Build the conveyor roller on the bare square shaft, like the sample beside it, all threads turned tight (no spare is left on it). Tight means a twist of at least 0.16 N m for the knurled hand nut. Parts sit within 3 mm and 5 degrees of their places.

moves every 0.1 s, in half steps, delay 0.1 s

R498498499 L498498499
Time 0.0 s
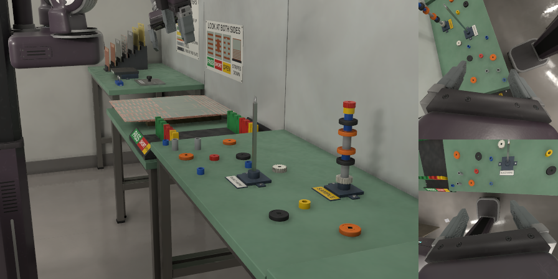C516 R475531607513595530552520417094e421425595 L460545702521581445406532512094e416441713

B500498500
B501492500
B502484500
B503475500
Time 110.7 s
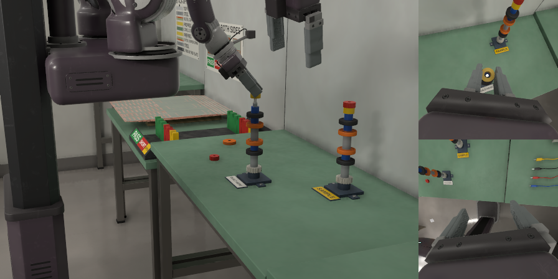C516 R534531493513595530551520417094e480425482 L529574617564577493489500401028e470466603

L498524499
L498518499
L498510499
L498502499500500500520
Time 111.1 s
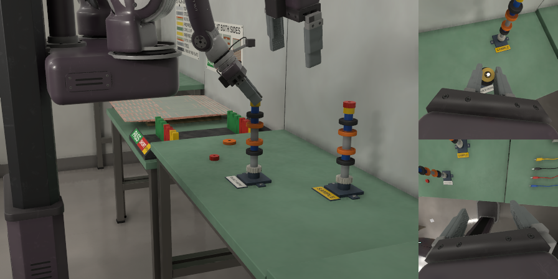C516 R534531493513595530551520417094e480425482 L529578617564577493489500401028e471470604

hold
hold
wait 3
L482492501
L463486504
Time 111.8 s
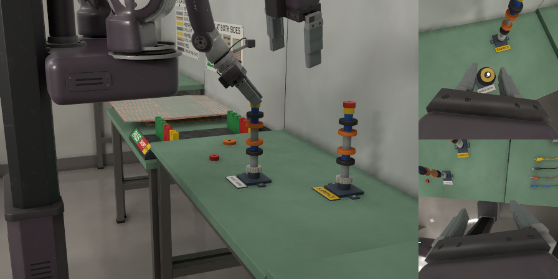C516 R534531493513595530551520417094e480425482 L529578617564577493489500401048e470469604

L440484509
L426490516500498504500
L437520536501498513500
L454554556501498522500
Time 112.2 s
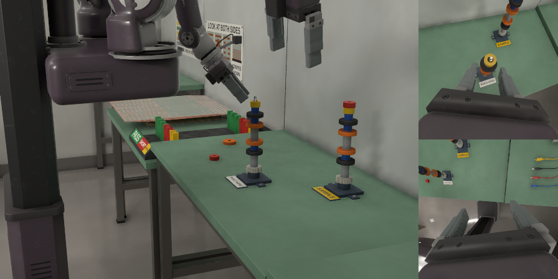C516 R534531493513595530551520417094e480425482 L516576620562578494490500401048e464467608

L470572565501498527500
L474576569503496529500
L476574570504496530500
L476572570504496530500
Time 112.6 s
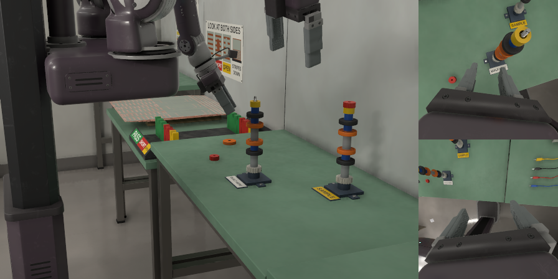C516 R534531494513595530551520417094e480425482 L509592635545589495491499400048e469476620

L475572572504496530500
L473570571504496530500
L478562567503496528500
L480558561504496526500
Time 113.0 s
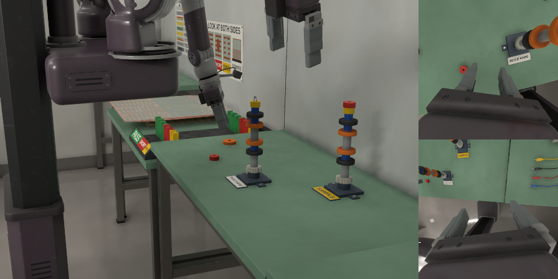C516 R534531493513595530551520417094e480425482 L504607650525597497493499400048e476487633

L480556561504498526500
L480556561504498526500
L479548554505496524500
L482534542505496518500
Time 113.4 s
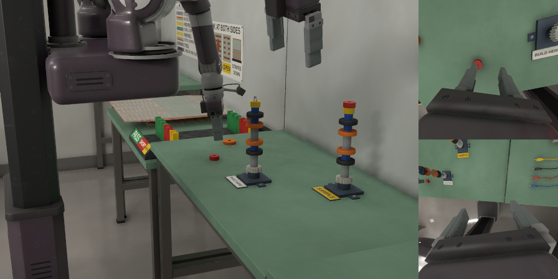C516 R534531494513595530551520417094e480425482 L500620663507600498495498400048e478502637

L489520526504498511500
hold
hold
L499498497
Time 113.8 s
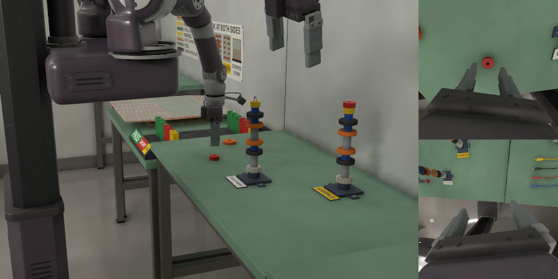C516 R534531494513595530551520416094e480425482 L499624667500600500496500400048e477507637

hold
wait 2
L501498498
hold
hold
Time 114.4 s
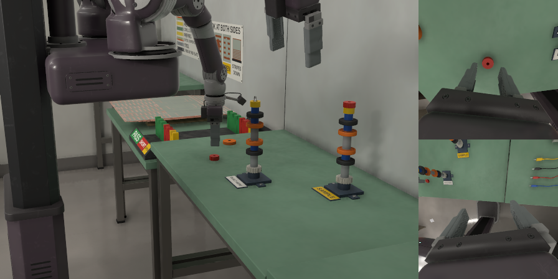C516 R534531494513595530551520417094e480425482 L499624667500600500496500400048e477507637

L499498497
hold
L499500497
L494514499
L491530500
L493544501
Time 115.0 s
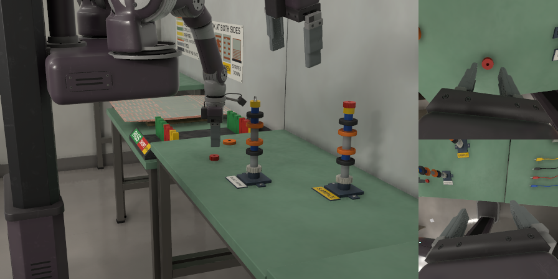C516 R534531493513595530551520417094e480425482 L498625667500600500496500400048e477508637

L496550500
L498542499
L499526497
L499510497
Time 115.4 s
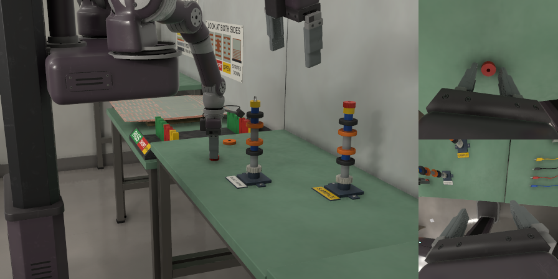C516 R534531494513595530551520416094e480425482 L497636668500600500496500400048e476521636

hold
hold
L501498498500500500460
L501500498500500500460
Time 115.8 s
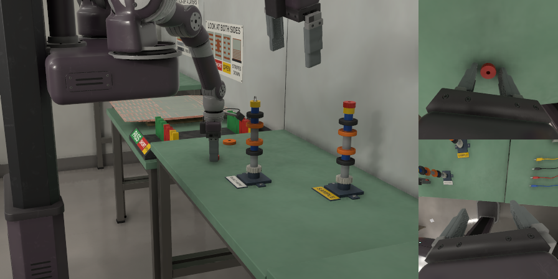C516 R534531493513595530551520417094e480425482 L497637667500600500496500400045e475521635

L498500499500500500469
hold
hold
hold
L499480497
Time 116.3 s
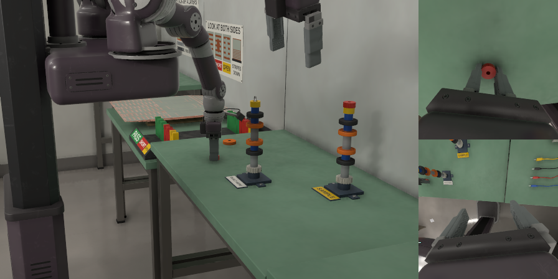C516 R534531493513595530551520417094e480425482 L498637667500600500496500400030e475522635

L500458496
L503430488
L508412475
L516404457
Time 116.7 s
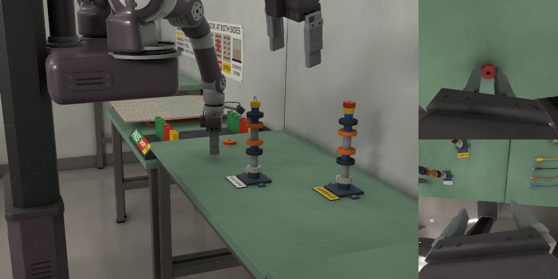C516 R534531494513595530551520416094e480425482 L498627666500600501496501400030e478505637

L522406444
L524410439
L524412439
L525410437
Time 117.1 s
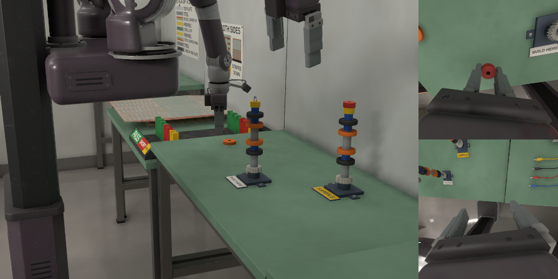C516 R534531493512595530551520416094e480425482 L503607655500600501496501400030e483484630

L525410437
L524414434
L528416431
L529420428
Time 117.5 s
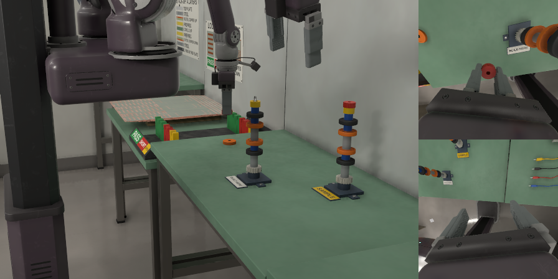C516 R534531493512595530551520416094e480425482 L509588641500600501496501400030e486466618

L531424424
L532436422
L530448426
L524464439
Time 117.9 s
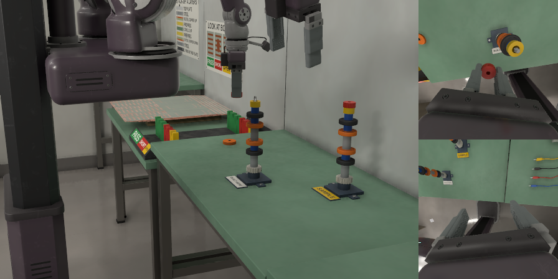C516 R534531493512595530551520416094e480425482 L515575627500600501496501400030e487456608

L516478457498500499500
L510490478
hold
hold
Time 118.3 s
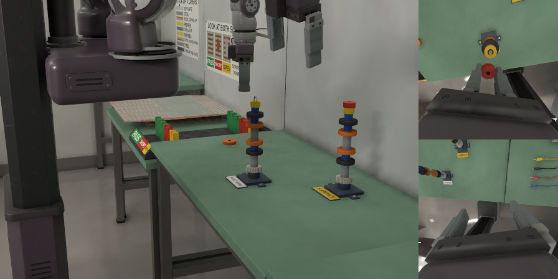C516 R534531493512595530551520417094e480425482 L519569618500600500496500400030e487452601

hold
hold
hold
L496498498
hold
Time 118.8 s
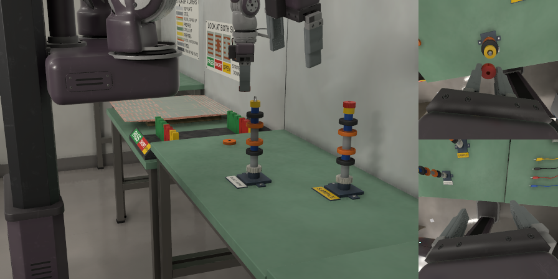C516 R534531493513595530551520417094e480425482 L519569618500600500496500400030e487451601

L497498501
hold
hold
hold
L516500498
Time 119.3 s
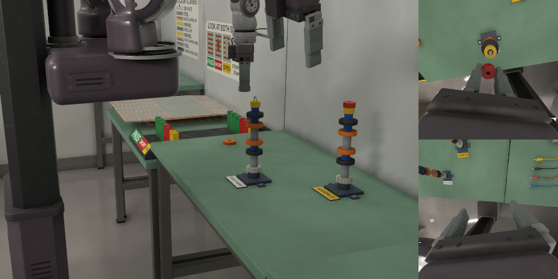C516 R534531493513595530551520417094e480425482 L519569618500600500496500400030e487451601

L531502498
L535506500
L530510500
L518512499
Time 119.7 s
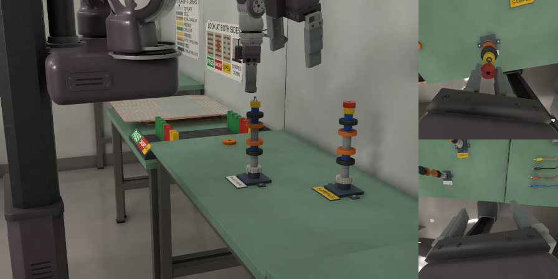C516 R534531493513595530551520417094e480425482 L525571618500600500496500400030e491455601

L504510500
L496508498
L496506500
hold
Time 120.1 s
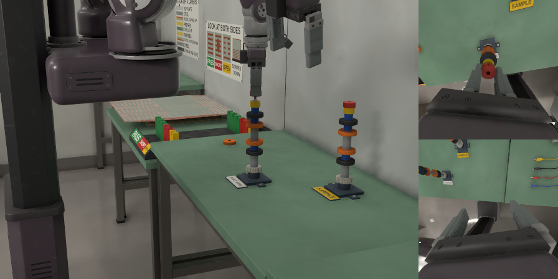C516 R534531493513595530551520417094e480425482 L527573618500600500496500400030e492457601

L500500500
hold
hold
L498502499
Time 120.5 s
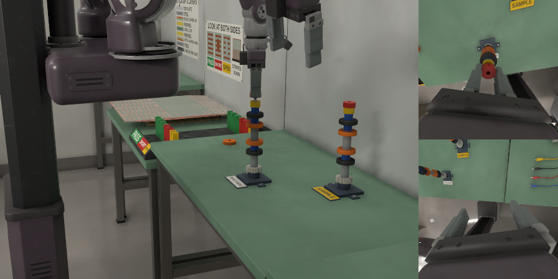C516 R534531493513595530551520417094e480425482 L527574618500600500496500400030e492458601

L498504499
L498504499
L498502499500508500500
L498500499500544500500
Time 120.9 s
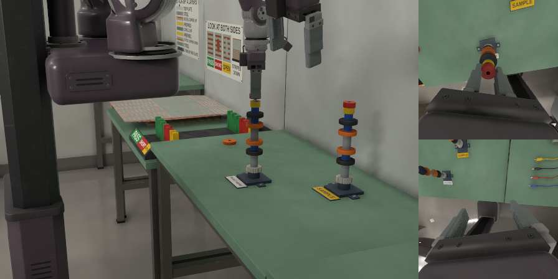C516 R534531493513595530551520417094e480425482 L527575618500600500495500400030e493458601

L498500499500582500500
L497498501500600500500
L497498501500604500500
L497498501502604501500
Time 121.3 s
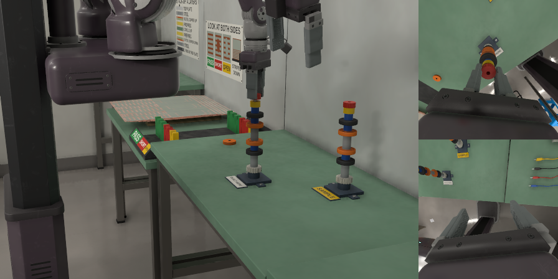C516 R534531493513595530551520417094e480425482 L527575618500600500431500427030e493459601

L497498501502604501500
L499498502500604500500
L499498502500606500500
L499498502502604501500
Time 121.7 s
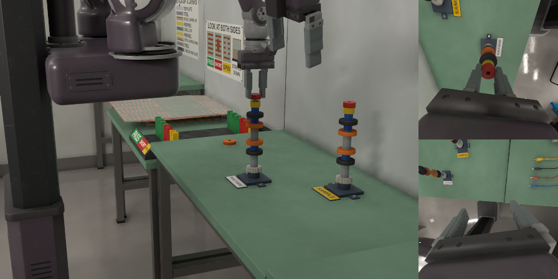C516 R534531493513595530551520417094e480425482 L527575618500600500400500498030e493459601

L499498502502604501500
L499498502502604501500
L499498502503606499500
L499498502503604499500
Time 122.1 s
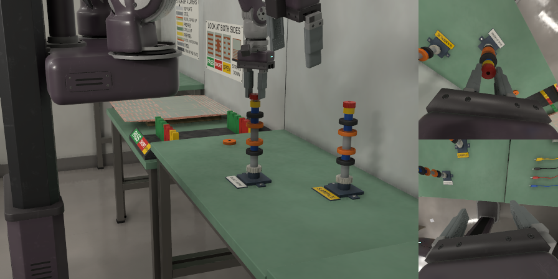C516 R534531493512595530551520417094e480425482 L527575618500600500429500570030e493459601

L499498502502604501500
L499498502502604501500
L499498502503604499500
L500498500503604499500
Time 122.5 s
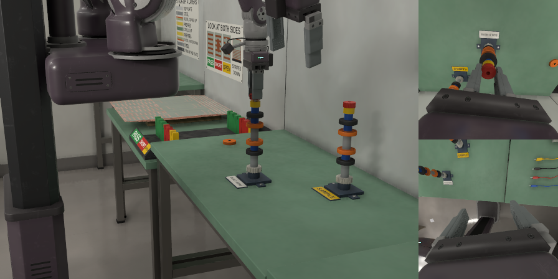C516 R534531493513595530551520417094e480425482 L527575618500600499499501600030e493459601

L500498500503604499500
L500498500503606499500
L500498500503604499500
L500498500503604499500
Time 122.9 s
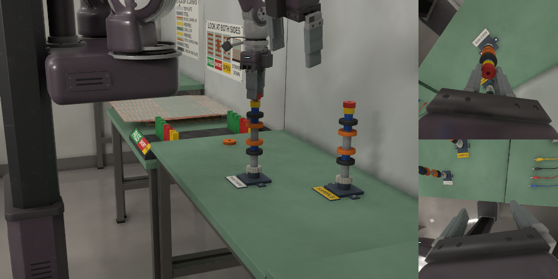C516 R534531493513595530551520417094e480425482 L527575618499600499571501571030e493459601

L500498500503604499500
L500498500501606498500
L500498500501606498500
L500498500501604498500
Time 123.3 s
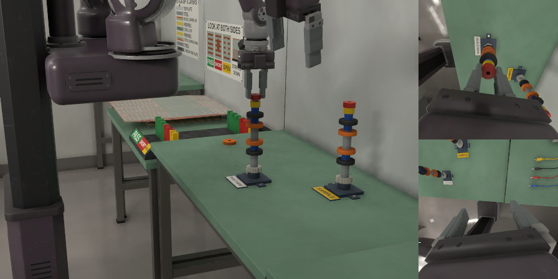C516 R534531493513595530551520417094e480425482 L527575618499600500600501500030e493459601

L500498500501604498500
L500498500501604498500
L498498499501596498515
L498498499501560498500
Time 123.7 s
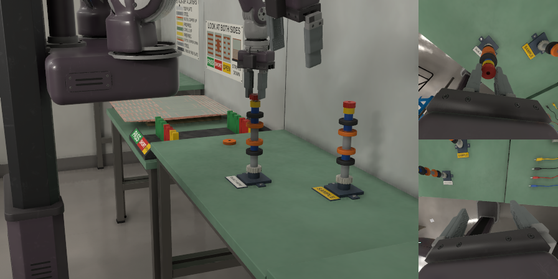C516 R534531493513595530551520417094e480425482 L527575618500600500572500430042e493459601

L498498499500522500500
hold
L496498498501492498500
L496498498501454498500
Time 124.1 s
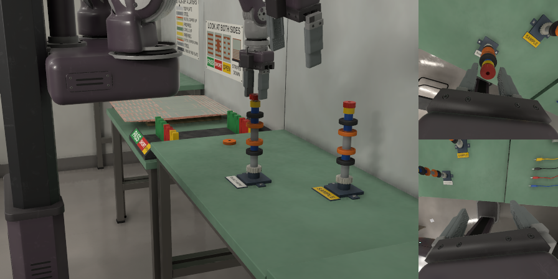C516 R534531493513595530551520417094e480425482 L527575618500600500566500425045e492459601

L497498501498412499500
L497500501498394499500
L498500499500392500500
L498498499500392500500
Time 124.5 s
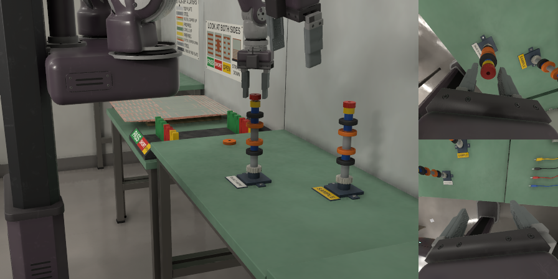C516 R534531493513595530551520417094e480425482 L527575618500600500598500478045e492459601

L498498499500390500500
L498498499498390499500
L498498499498390499500
L498498499500390500500
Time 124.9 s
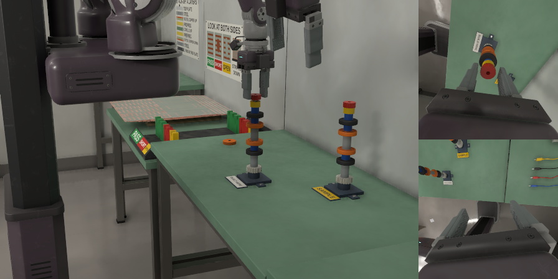C516 R534531493513595530551520417094e480425482 L527575618500600500576500565045e492459601

L498498499500392500500
L498498499500392500500
L498498499500390500500
L498498499498392499500
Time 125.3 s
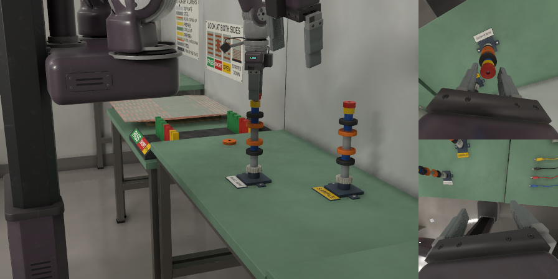C516 R534531493513595530551520417094e480425482 L527575618500600500503500600045e492459601

L498498499498392499500
L497498501500390500500
L498498499500392500500
L498498499501392498500
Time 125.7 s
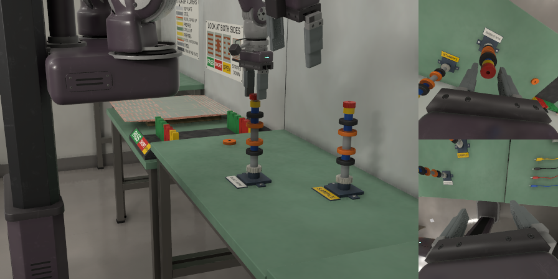C516 R534531493513595530551520417094e480425482 L527575618500600500429500570045e492459601

L498498499501392498500
L498500499498392499500
L498500499498390499500
L498498499500390500500
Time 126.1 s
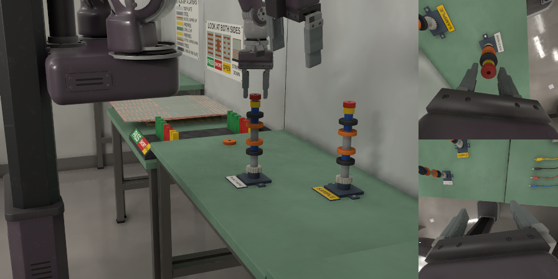C516 R534531493513595530551520417094e480425482 L527575618500600500400500495045e492459601

L498498499500390500500
L498498499499390497500
L498498499501392498500
L497498501500390500500
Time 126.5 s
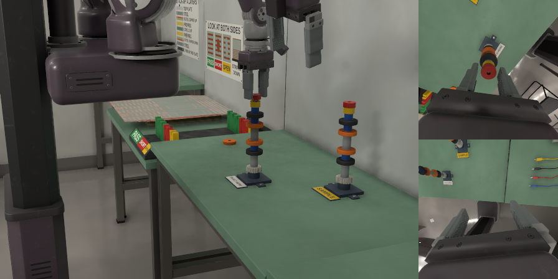C516 R534531493513595530551520417094e480425482 L527575618500600500436500423045e492459601

L498498499498390499500
L498498499498392499500
L498498499500398500500
L498498499500436500500
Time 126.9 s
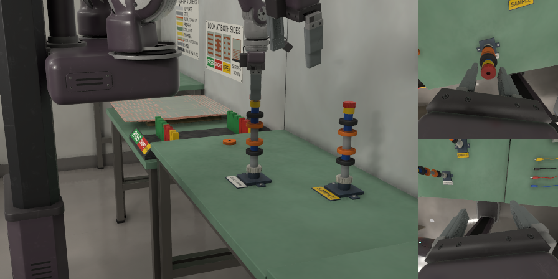C516 R534531493513595530551520417094e480425482 L527575618500600500512500401045e492460601

L498498499501478498500
hold
L496498498500500500460
L498498499500500500460
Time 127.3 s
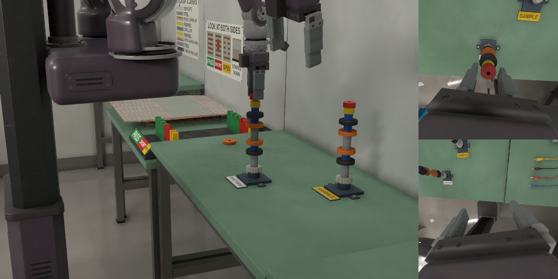C516 R534531493513595530551520417094e480425482 L527575618500600500522500402043e492459601

L498498499500502500460
L497500501500502500490
L497500501500500500490
L497500501500500500490
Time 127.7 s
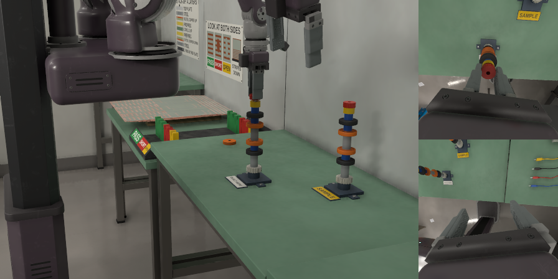C516 R534531493513595530551520417094e480425482 L527575618500600500521500402030e492459601

hold
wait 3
L498500499502546501500
L498500499502592501500
L497500501500606500500
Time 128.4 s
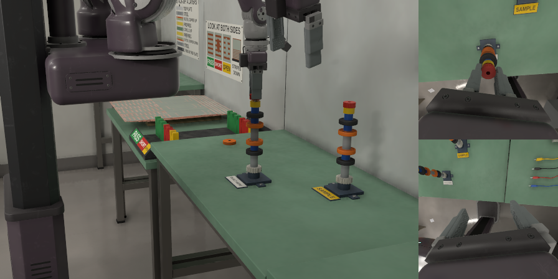C516 R534531493513595530551520417094e480425482 L527575618500600500488500401030e492459601

L497500501502608501500
L497500501502608501500
L497500501500610500500
L497500501500610500500
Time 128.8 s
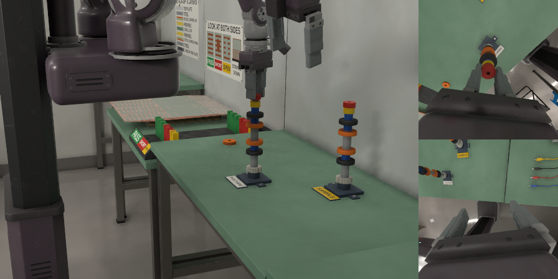C516 R534531493512595530551520417094e480425482 L527575618500600500418500442030e492460601

L499500502502608501500
L499500502502608501500
L499500502500608500500
L499500502500610500500
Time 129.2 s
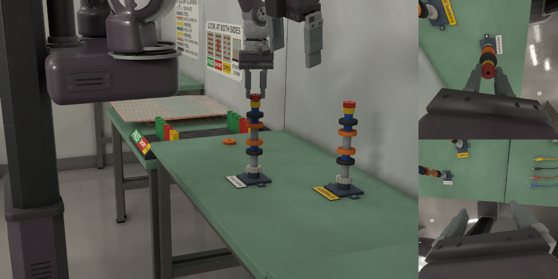C516 R534531493513595530551520417094e480425482 L527575617500600499402500521030e492460601

L499500502503608499500
L499500502503608499500
L499500502502610501500
L499500502502610501500
